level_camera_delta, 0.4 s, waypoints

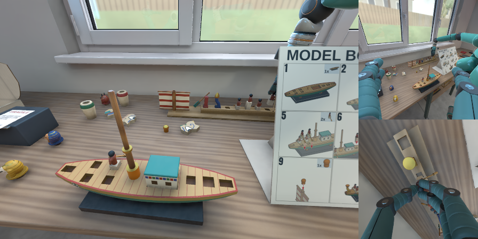R 346 184 475, -7 100 5, -46 1 -89, 0, tips 0 -9 146, 12 9 147, -12 6 147. L -391 -142 -50, 63 11 77, 77 1 -64, 126, tips 0 75 145, 12 -74 147, -12 -74 147. Base. Head -20 33. Camera 290, 0 55 84, 100 0 0

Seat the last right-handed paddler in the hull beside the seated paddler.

R490390490500500500500t500502499i500499499m500498499 L501499500500500500500 B500500500
